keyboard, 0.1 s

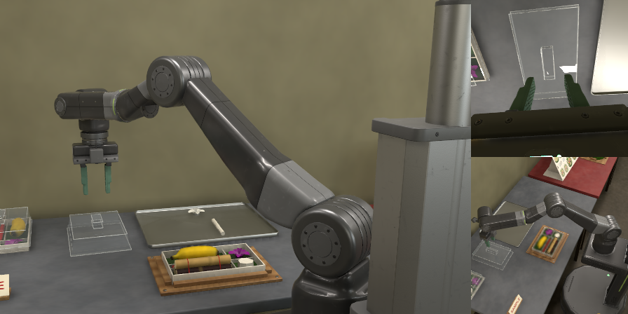R -357 366 1329, 0 100 0, 94 0 34, 45. Base. Camera 504, 0 20 98, 100 -2 0

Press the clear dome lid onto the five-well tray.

> a1 f14
